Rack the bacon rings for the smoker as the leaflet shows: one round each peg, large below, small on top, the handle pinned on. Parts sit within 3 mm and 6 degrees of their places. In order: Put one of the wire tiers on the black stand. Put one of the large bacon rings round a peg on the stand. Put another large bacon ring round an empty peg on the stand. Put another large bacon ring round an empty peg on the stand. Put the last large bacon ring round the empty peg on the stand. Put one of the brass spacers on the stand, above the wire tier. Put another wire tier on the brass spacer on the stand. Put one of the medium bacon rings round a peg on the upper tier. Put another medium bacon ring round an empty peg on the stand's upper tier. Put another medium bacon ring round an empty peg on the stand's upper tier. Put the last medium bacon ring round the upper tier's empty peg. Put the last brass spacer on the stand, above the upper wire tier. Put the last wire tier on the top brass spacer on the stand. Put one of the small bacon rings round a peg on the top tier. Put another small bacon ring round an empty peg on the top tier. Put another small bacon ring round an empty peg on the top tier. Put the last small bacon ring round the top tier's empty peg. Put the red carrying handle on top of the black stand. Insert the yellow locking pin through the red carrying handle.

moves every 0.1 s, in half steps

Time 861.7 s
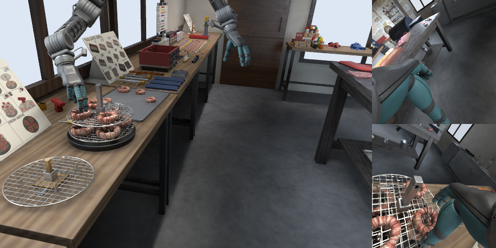C525 R408589479500600500557500418083t515498625i524596626m506596625r490541563e389522585 L562567575500600500438500579096t515512623i521394624m504394625r487393622e566528684

R446468583502476499500r500499503
R441488596502472499500
R441500600502472499500r500500501
R446504604502472499500
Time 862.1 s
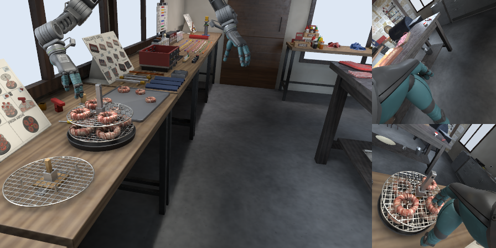C525 R397585498500600500571500429084t515497625i523596626m506596625r490540566e375522601 L562567575500600500438500579096t515512623i521394624m504394625r487393622e566528684

R458506608502470499500
R472510611500468500500
R493516614500470500500
R511520612502470499500
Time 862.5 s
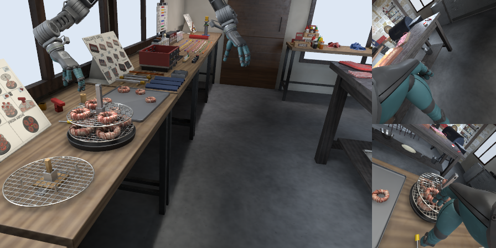C525 R391586520499600499584500446084t515497625i523596626m506596625r490540566e367522619 L562567575500600500438500579096t515512623i521394624m504394625r487393622e566528684

R524522611502470499500
R530522609502472499500
R535524609502472499500
R535524609502472499500
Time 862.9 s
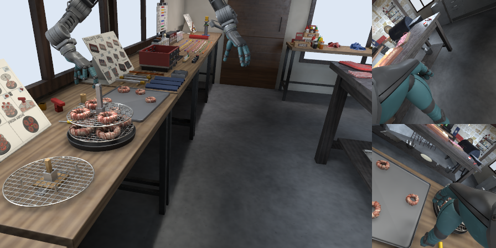C525 R397591543499600500593501464084t515497625i523596626m506596625r490540566e366522635 L562567575500600500438500579096t515512623i521394624m504394625r487393622e566528684

R534524607502472499500
R535522609502474499500
R536522608500474500500
R535524609500472500500
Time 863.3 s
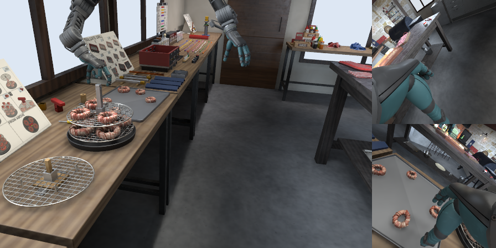C525 R404596565499600500599501483084t515497625i523596626m506596625r490540566e365519649 L562567575500600500438500579096t515512623i521394624m504394625r487393622e566528684

R534524607502472499500
R534522607502472499500
R535522606500472500500e508480557
R535522609500472500500
